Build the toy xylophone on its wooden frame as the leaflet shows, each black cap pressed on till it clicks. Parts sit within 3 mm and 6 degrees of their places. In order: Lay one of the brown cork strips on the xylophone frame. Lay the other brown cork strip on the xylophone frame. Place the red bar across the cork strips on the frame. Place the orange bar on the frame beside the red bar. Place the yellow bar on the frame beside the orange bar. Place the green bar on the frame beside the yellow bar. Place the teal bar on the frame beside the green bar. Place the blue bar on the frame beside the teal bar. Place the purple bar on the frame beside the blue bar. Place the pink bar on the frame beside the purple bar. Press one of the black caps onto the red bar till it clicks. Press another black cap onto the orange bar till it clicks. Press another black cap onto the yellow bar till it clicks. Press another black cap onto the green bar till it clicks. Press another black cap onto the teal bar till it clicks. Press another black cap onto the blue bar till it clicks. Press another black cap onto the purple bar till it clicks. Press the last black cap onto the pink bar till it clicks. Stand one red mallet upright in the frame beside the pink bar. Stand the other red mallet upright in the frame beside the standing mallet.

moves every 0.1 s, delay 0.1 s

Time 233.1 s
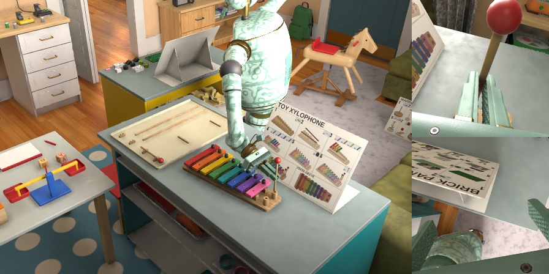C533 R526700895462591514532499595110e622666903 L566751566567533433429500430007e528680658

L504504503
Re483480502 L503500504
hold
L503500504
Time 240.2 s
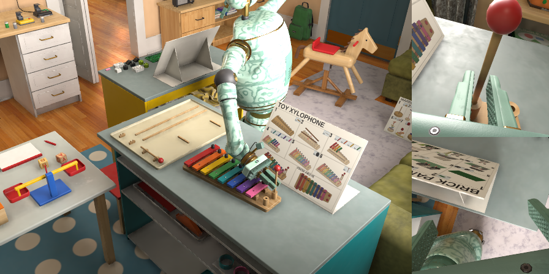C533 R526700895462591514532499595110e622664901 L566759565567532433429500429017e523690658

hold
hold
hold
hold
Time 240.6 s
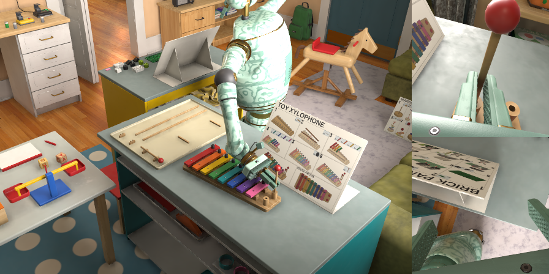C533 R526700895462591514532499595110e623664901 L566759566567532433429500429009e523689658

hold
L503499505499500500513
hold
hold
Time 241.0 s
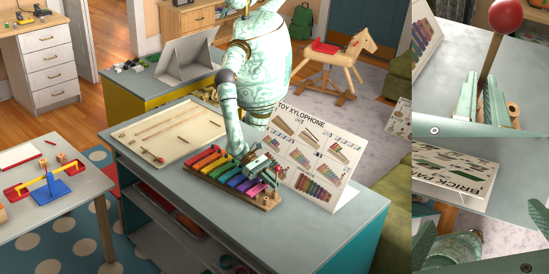C533 R526700895462591514532499595110e622664901 L566759565567532433429500429022e523689658

hold
L502498506
L497499511500499500500
L489499519
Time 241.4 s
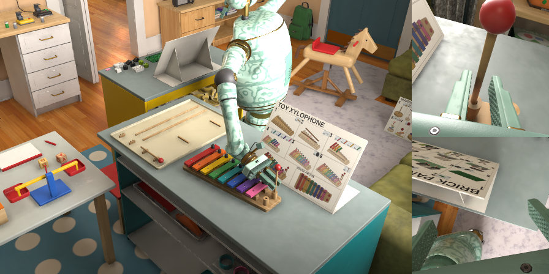C533 R526700895462591514532499595110e622664901 L566759566567532433429500429022e523689658

L481492524501500501500
L474480523502500502500
L469476521505500505500
L463486523509500510500
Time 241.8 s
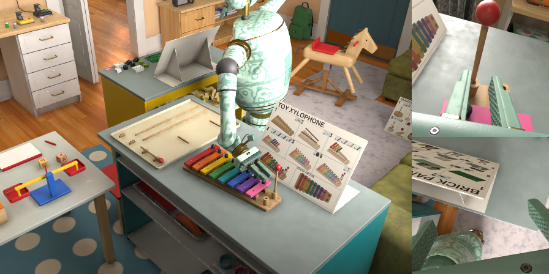C533 R526700895462591514533499595110e622664901 L556753574566536434429500429022e525678659

L460496524512500513500
L460500523513500514500
L461502522514501514500
L462502522514501514500e507506497
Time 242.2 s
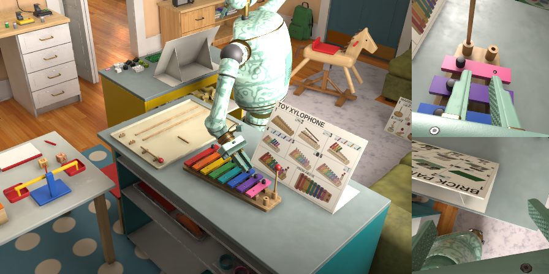C533 R526700895462591514533499595110e622664901 L539752583557558442429500429022e529665663

L461502523514500514500
L461503524514500515500
L460503524514500515500
L460502524514500515500
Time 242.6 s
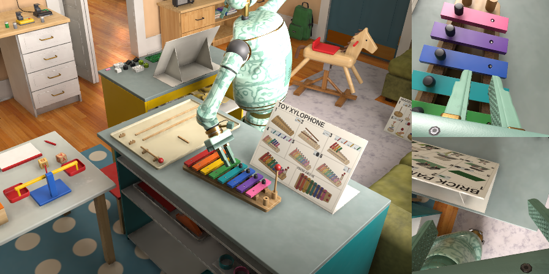C533 R526700895462591514532499595110e622664901 L522753592543579456429500430022e535661665

L460501524514500514500
L460501524514501514500
L460501524514501515500
L460501525514500515500e489529487
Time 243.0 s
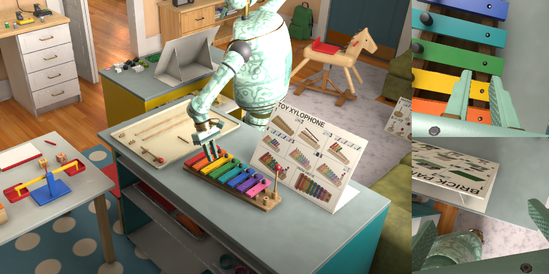C533 R526700895462591514532499595110e622664901 L507754600529591471429500430022e538662664

L460500525514500515500e486531487
L459500525514500514500e482532488
L459499525514500514500
L460499525514500514500
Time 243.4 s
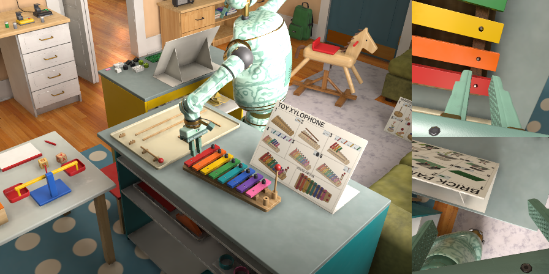C533 R526700895462591514532499595110e622664901 L487754611507600493429500429022e539667662

L461499525514500515500
L461499525514501515500
L460498525513501514500
L460499525513500514500
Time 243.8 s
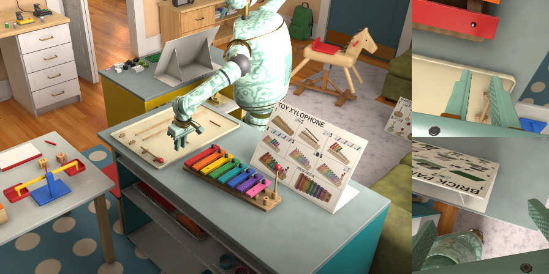C533 R526700895462591514532499595110e622664901 L469754621487598514429500430022e537674659

L461501525513500514500
L462504525514500514500
L463511524513500513500
L464521525511500512500
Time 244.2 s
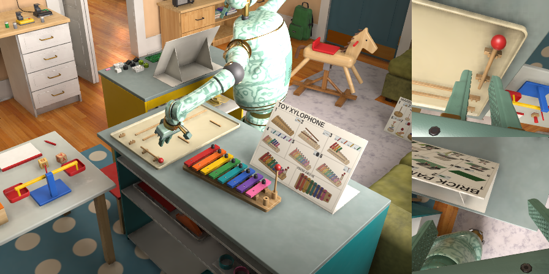C533 R526700895462591514532499595110e623664901 L454754630470590531429501430022e531682658

L473526522507500508500
L487526515503501504500
L498519508
hold
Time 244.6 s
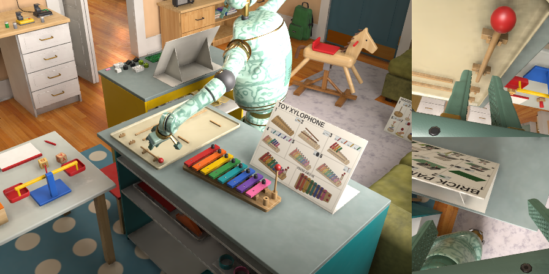C533 R526700895462591514532499595110e623664901 L441765637461582542428501431022e522691658

L504502505500500500500
hold
hold
L500503510
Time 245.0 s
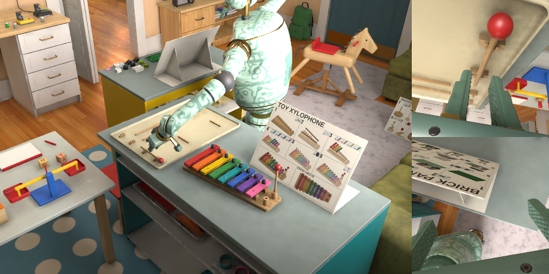C533 R526700895462591514532499595110e623664901 L441766637460582541428500430022e521692658

L495507515
L492513518500502499500
L491517519
L494518517501502500500
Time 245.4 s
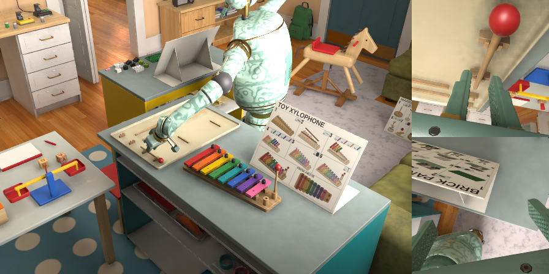C533 R526700895462591514532499595110e623664901 L438770640461582542428501431022e519693659

L499516512
L503511509
hold
hold
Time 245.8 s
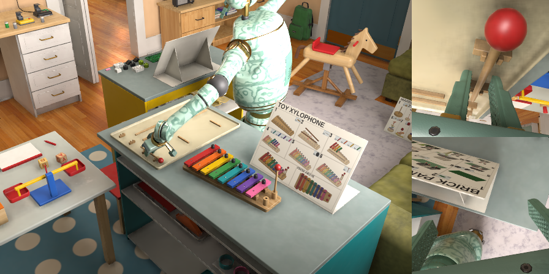C533 R526700895462591514532499595110e623664901 L436776641461582542427501431022e515697660

L504500511500501500478
hold
hold
hold
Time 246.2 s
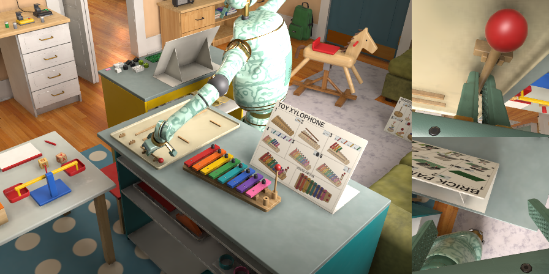C533 R526700895462591514532499595110e623664901 L436776641461582541428500431006e515697660

hold
L504493509
L504482508
L508469505499501499500
L512459501498502497500
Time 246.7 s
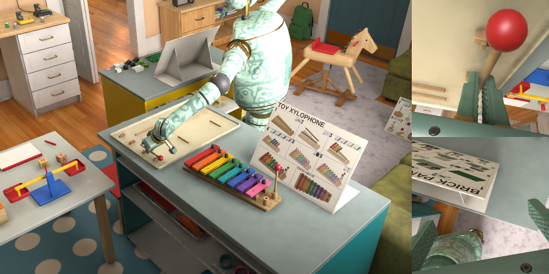C533 R526700895462591514532499595110e623664901 L436772641460582541428500431006e516695659

L521458493495502494500
L531466486491503491500e497503500
L539474478488504489500e496504501
L542482474487504488500e492503502
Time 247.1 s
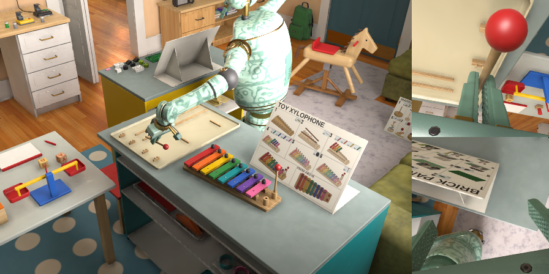C533 R526700895462591514532499595110e622664901 L445755633469589533427500432006e525688658

L544490473487503487500e488501502
L545494470486503488500e487501501
L546496468485503488500e487501501
L547496468485503488500e488502501
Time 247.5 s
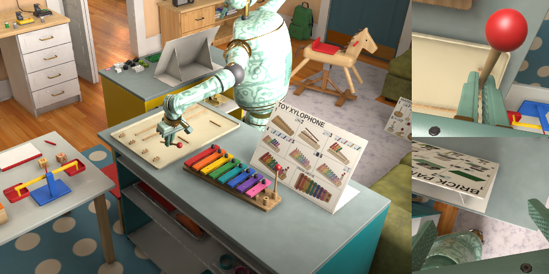C533 R526700895462591514532499595110e623664901 L462750620486598516424500435006e531683657

L546495468485503488500
L546495468485503488500
L546495467484503488500
L545495467484503489500
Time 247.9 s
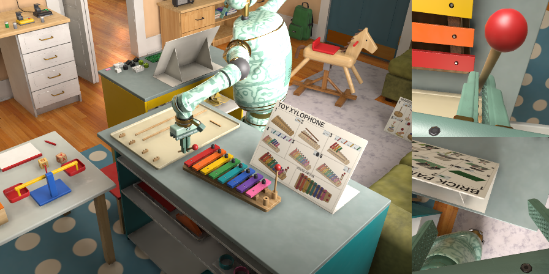C533 R526700895462591514532499595110e622664901 L481749605504600495421500438006e536677658

L545494467485503489500
L545494468485503489500
L545494468485503489500e488511496
L545494467484503489500e488512496
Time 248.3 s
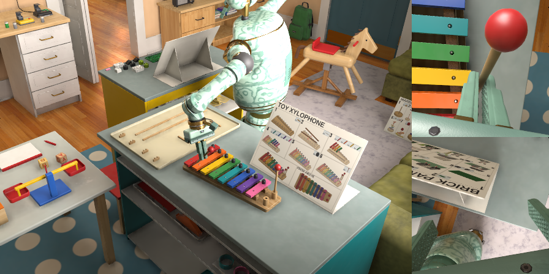C533 R526700895462591514532499595110e622664901 L499746590518595474419499442006e540672660

L545493467484503489500e487514495
L545493468484503489500
L544493468484502490500
L544493468484502490500
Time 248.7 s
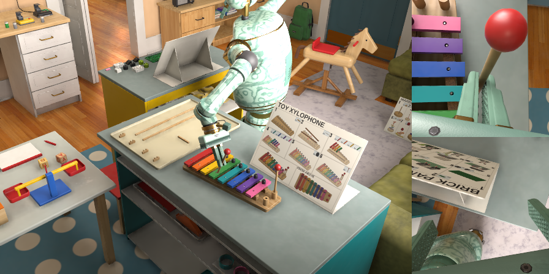C533 R526700895462591514532499595110e622664901 L517744575530583453416500445006e544671660

L545493468484503490500
L545494469484503490500
L545497471486502492500
L544501473489501494500e488540488
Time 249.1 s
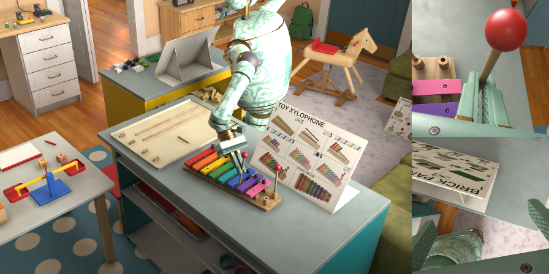C533 R526700895462591514532499595110e622664901 L534741561539566435414500449006e545672660

L537506479493501496500
L525510489
L514509497499500499500
hold
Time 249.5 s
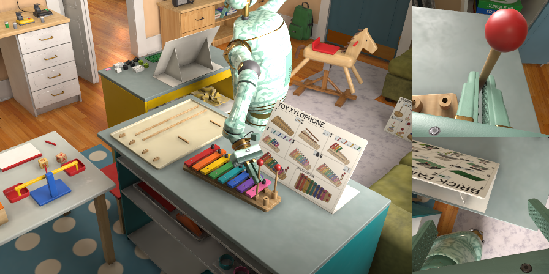C533 R526700895462591514532499595110e622664901 L547743551540558429413499450006e547680658

L504503507
hold
hold
hold
L509502511
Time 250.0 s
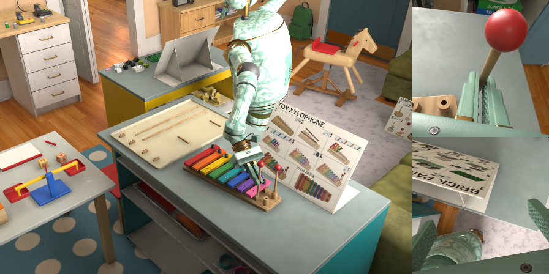C533 R526700895462591514532499595110e622664901 L547744550541558429413500450006e546682658

L514503515
L519505518
L521508518500499499500
L520513516
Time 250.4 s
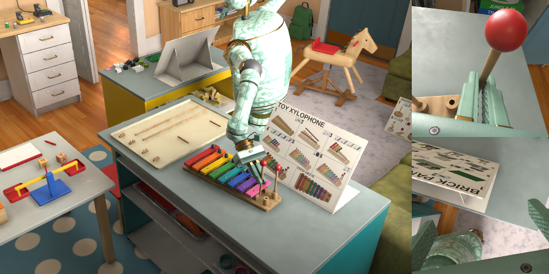C533 R526700895462591514532499595110e622664901 L550744553540558429413499450006e549678659

L516516514500500499500
L511515511
L507512508
L504508506
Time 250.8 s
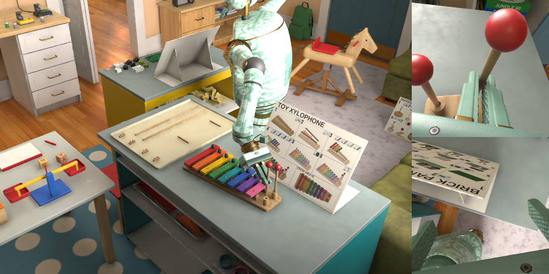C533 R526700895462591514532499595110e622664901 L556750557541557429413500450006e552678659

hold
hold
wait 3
L504502505
L504504505
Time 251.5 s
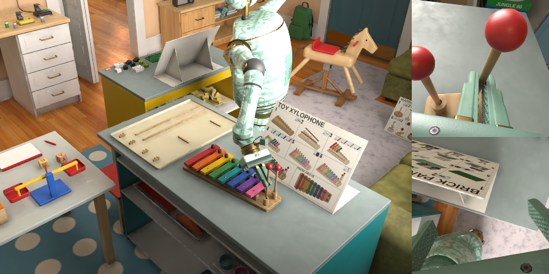C533 R526700895462591514532499595110e622664901 L556752557541557429413500450006e552679659

L503506504499499500500
L503506504
L503507505
L504506505
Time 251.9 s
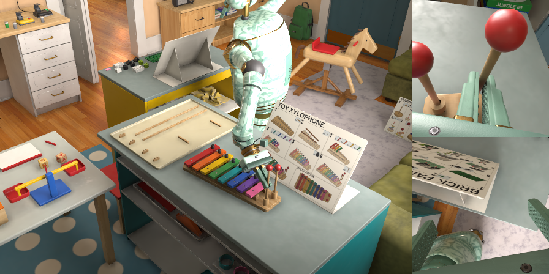C533 R526700895462591514532499595110e622664901 L556753557541556429414500450006e551680659

L504506506
L504506506
L503507506
L503506506
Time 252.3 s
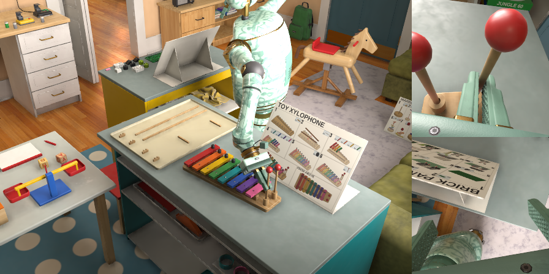C533 R526700895462591514532499595110e622664901 L557755557541556429414500450006e551682658

L504506506
L504506507
L504507507
L504507506
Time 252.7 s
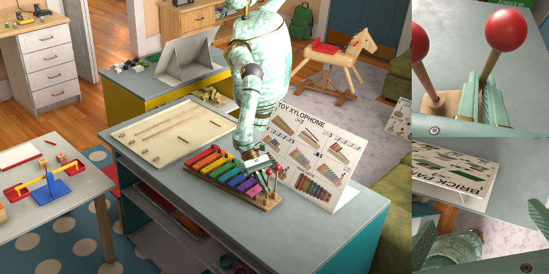C533 R526700895462591514532499595110e622664901 L557758557541556429414500450006e550683658

L504506506
L503505507
L504506507
L504507507
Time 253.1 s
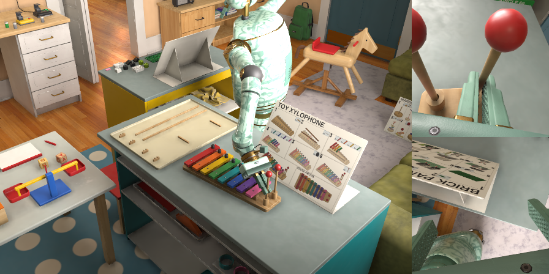C533 R526700895462591514532499595110e622664901 L557760556541556429414500450006e549685658

Re483481503 L503501506
L503501506
hold
hold
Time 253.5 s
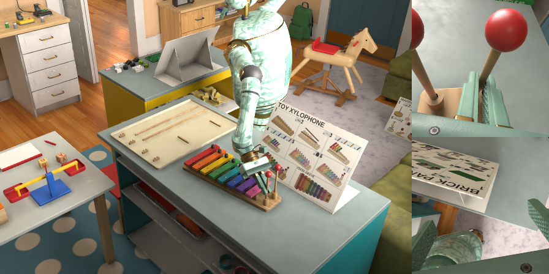C533 R526700895462591514532499595110e623663901 L556760556542556429414500450006e549685657

hold
L504501507
hold
L504503507501500500500
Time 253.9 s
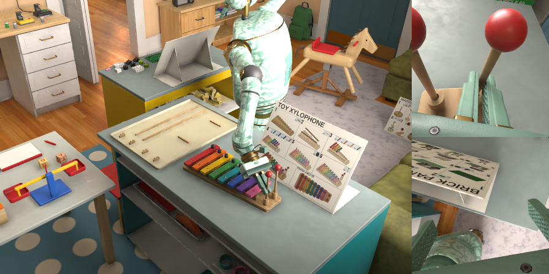C533 R526700895462591514532499595110e623663901 L557760556542556429414500450006e549685657

L504504507
L504505507501500499500
L503507506
hold
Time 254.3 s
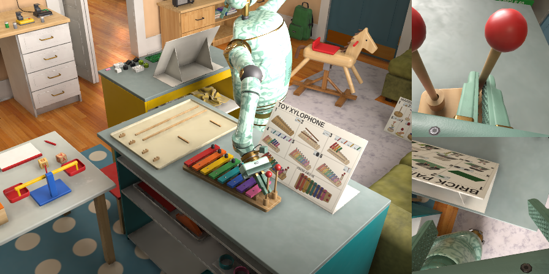C533 R526700895462591514533499595110e623663901 L556760556541556428413500450006e549686657

Re483481502 L504502506500500500500
hold
hold
L504502507500499500500
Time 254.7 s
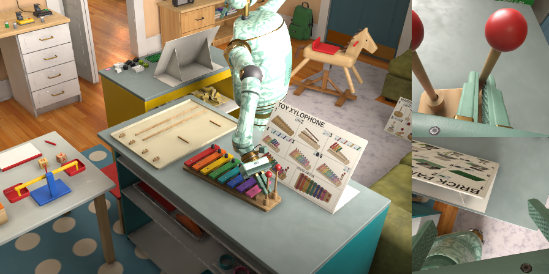C533 R526700895462591514532499595110e623663900 L556760556541556428413500450006e549685657

hold
hold
L504501507
hold
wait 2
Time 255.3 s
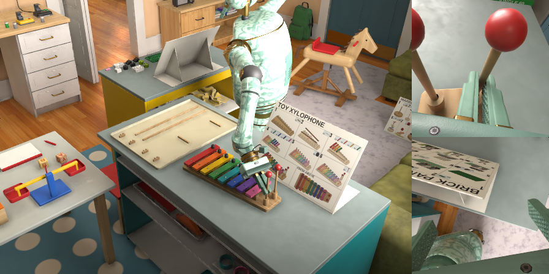C533 R526700895462591514532499595110e623663900 L556760556542556428413500450006e549685657

hold
L503501507500500500510
L503501507500500500504
hold
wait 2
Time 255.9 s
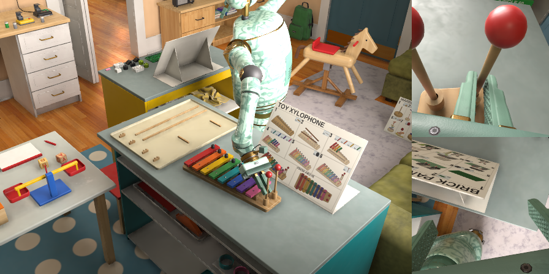C533 R526700895462591514532499595110e623663900 L556760556541556428413500450010e549685657

hold
L504500506500499500512
hold
L504501507
